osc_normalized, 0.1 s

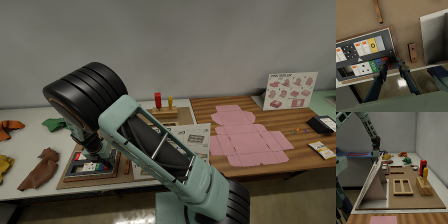R 295 431 88, 0 1 -100, 2 -100 -1, 30. Base. Camera 0 128 780, 69 -5 -73, -8 -100 0

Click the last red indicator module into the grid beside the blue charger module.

[-0.001, -0.001, 0.007, 0.000, 0.000, 0.000, 0.56, 0.000, 0.000, 0.000]
